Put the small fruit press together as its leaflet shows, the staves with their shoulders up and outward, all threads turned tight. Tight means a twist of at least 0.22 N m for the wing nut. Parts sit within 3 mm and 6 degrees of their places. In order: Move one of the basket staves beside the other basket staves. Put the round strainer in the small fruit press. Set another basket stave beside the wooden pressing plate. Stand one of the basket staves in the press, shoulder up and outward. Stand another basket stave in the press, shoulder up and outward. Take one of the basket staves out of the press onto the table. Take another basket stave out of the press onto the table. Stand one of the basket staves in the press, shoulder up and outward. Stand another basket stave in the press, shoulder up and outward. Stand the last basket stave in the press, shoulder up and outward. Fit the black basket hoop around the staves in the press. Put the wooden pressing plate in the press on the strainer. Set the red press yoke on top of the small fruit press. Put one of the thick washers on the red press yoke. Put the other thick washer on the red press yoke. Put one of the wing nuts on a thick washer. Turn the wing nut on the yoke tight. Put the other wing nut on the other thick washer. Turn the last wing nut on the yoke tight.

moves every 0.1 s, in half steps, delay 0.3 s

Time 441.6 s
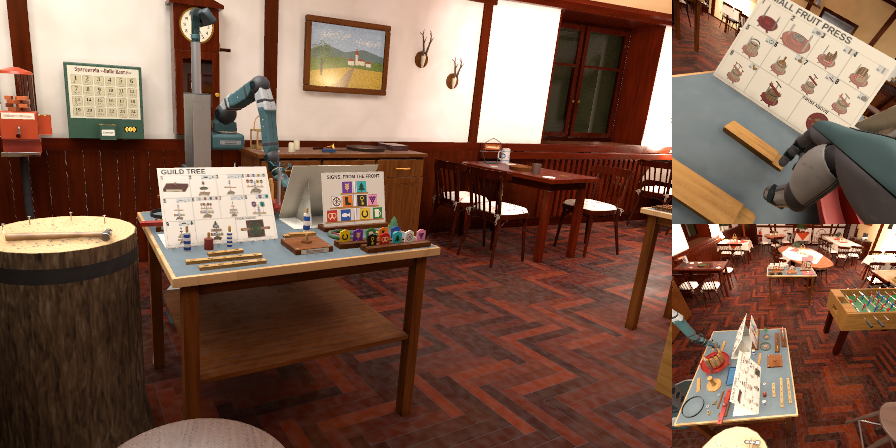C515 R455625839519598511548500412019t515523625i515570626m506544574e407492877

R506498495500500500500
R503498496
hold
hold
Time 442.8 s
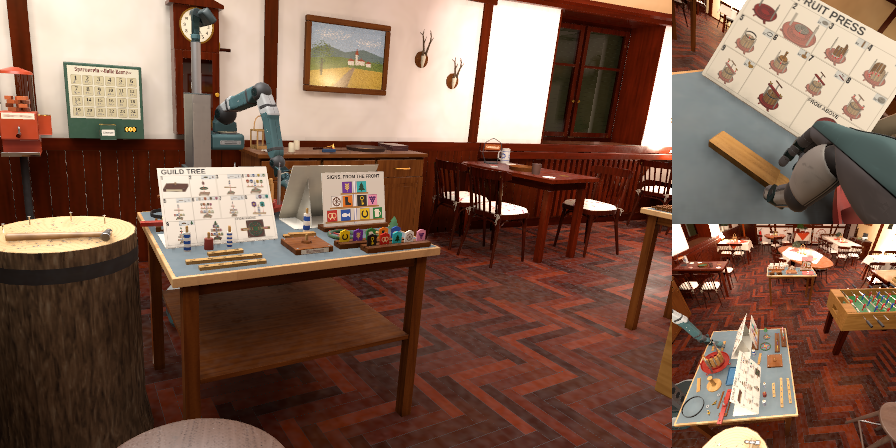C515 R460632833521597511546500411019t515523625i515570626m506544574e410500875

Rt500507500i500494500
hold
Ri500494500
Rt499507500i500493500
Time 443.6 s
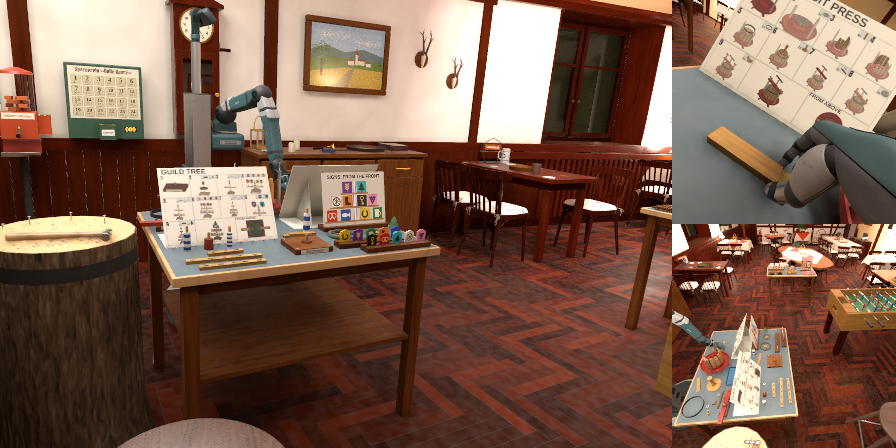C515 R460633833521597511545500411013t515526625i515564626m506544574e410501874

R504476503m500500498
R508460503
R514450506501500497500
R519446511
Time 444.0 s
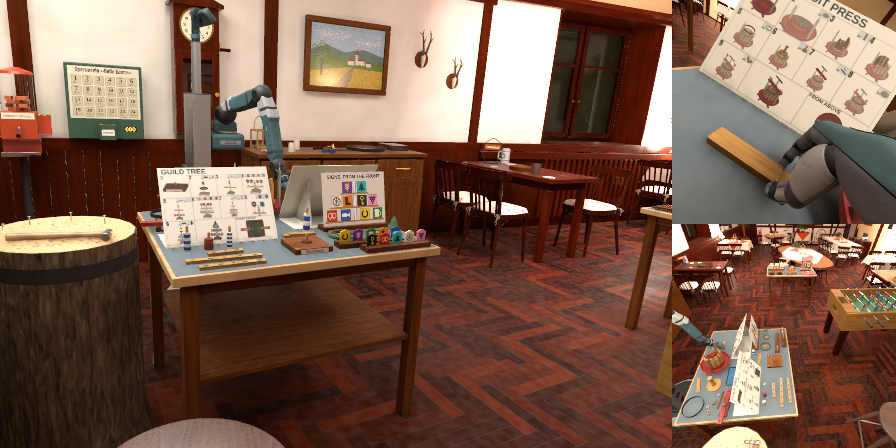C515 R460632833521597511545500411012t515527625i515565626m507544572e409499875

R524448513503500496500
R531452514502500495500
R537458517504500494500
R541462520504500494500
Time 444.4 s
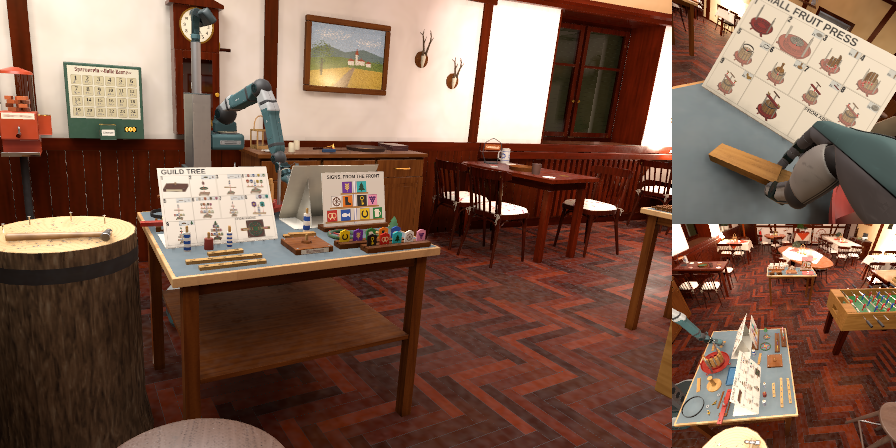C515 R463621835523597512545500411012t515527625i515565626m507544571e408490879

R545466523504500494500
R547474524504500494500
R545482523503500492500
R537490520504500494500
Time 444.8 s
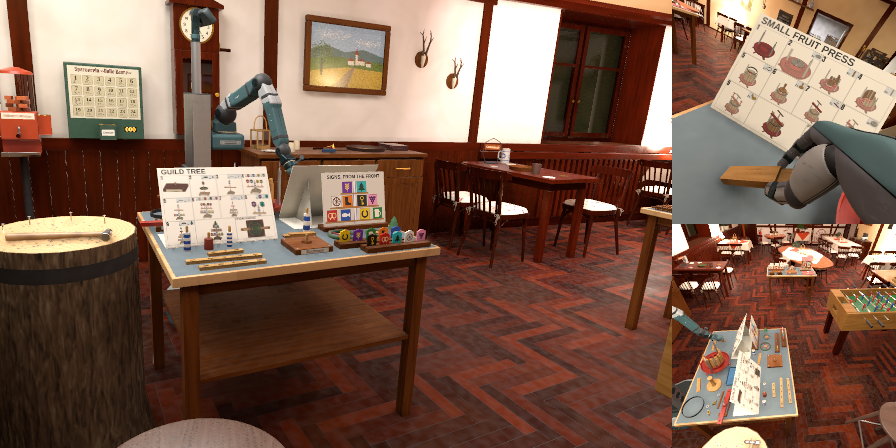C515 R471612839527595514545500411012t515527625i515565626m507544571e409486884

R524496513
R512498505501500497500
hold
hold
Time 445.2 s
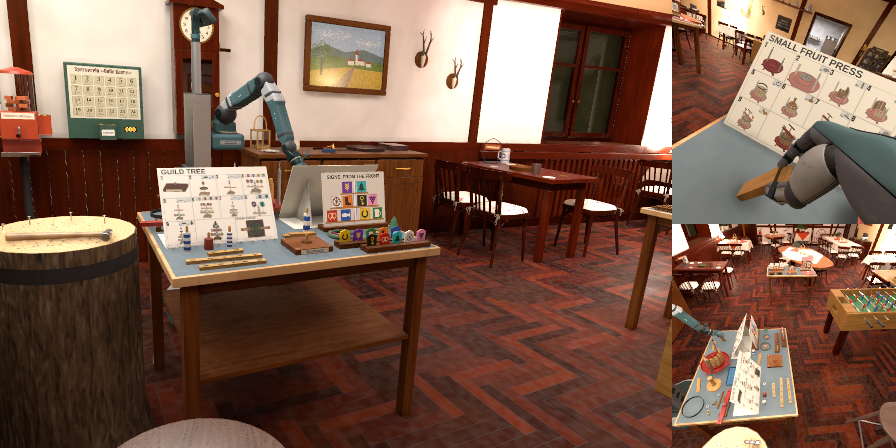C515 R480609843531593516545500411012t515527625i515565626m507544571e411486887

R495476498t500505499i501495499m500500499
R486450494498500501500t500509498i501491498m500500497
R468432485498502501500t500511497i501490497
R451424477496504500500m500500497
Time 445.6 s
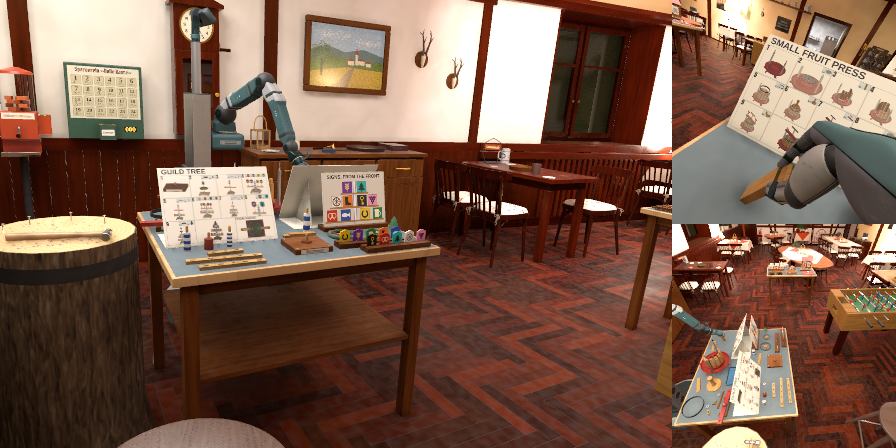C515 R480609843532593516545500411012t515527625i515565626m507544571e411484887

R444422472496506500500t501511497i502490497m500500497
R442422468496506502500t501513497i502488497m500500497
R443424461495506503500t501514496i502486496m500500497
R447430451495508503500t501516495i502484495m500500497
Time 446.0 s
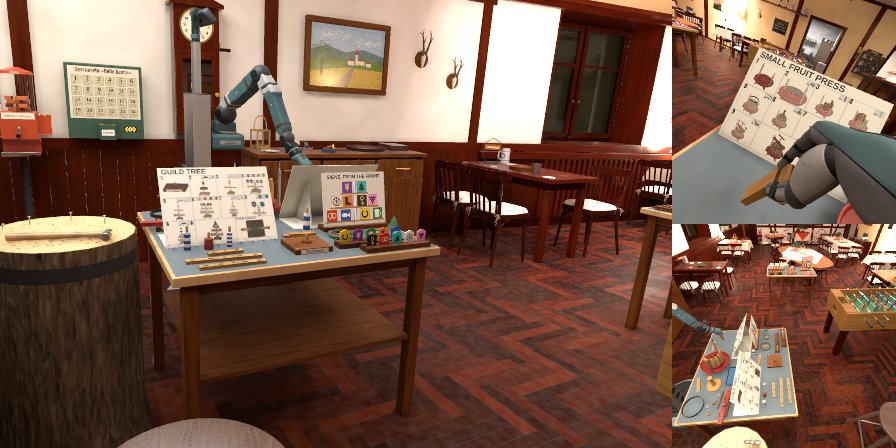C515 R473593839533594513543497410011t515528624i515564625m507544568e401472890

R450440435495510503500t501514496i502486495
R450448426495510503500t501512497i502488496m500501498
R439452434495510503500t501509498i501491497
R424456450492512502500
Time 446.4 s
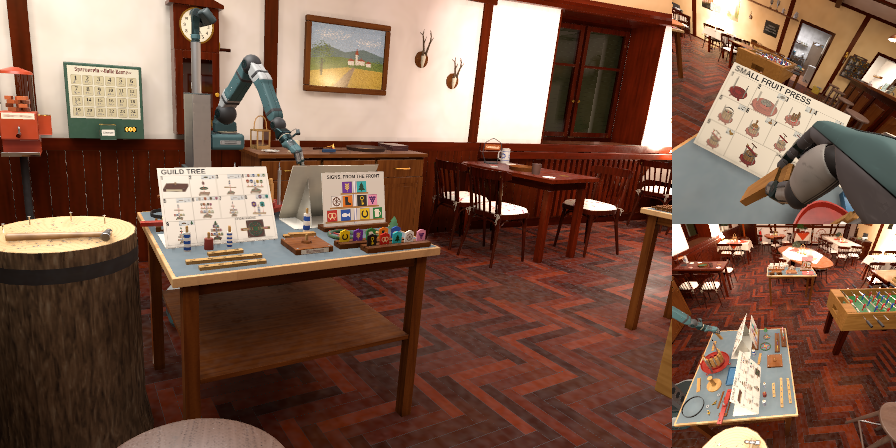C515 R461578830532594507537494407011t515528624i515564625m507544564e390463892

R411462473492510502500t501510498i501490498
R403468492495510503500
R403480503496510504500
R411494510496508504500t501512497i502487496
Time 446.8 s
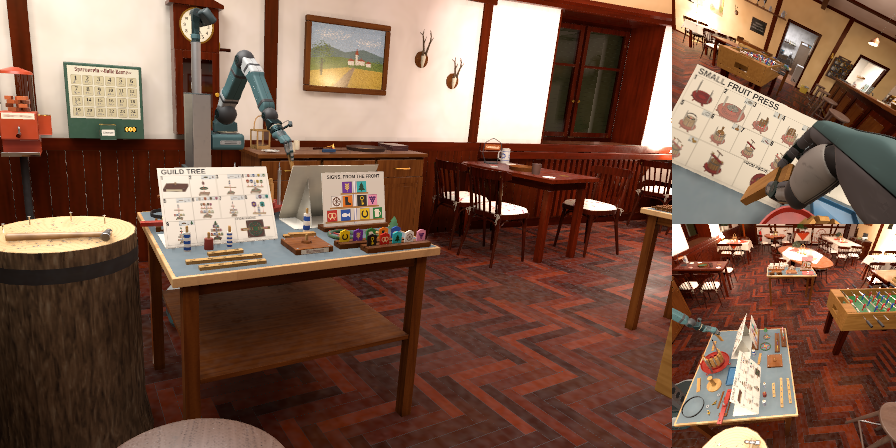C515 R447568817531595500530490405012t515528624i515564625m507545563e381458893

R442512509497506504500t502514496i503485495
R472524503t502516495i503484494
R490522498t502514496i502486496
R497512499t501509498i501492498
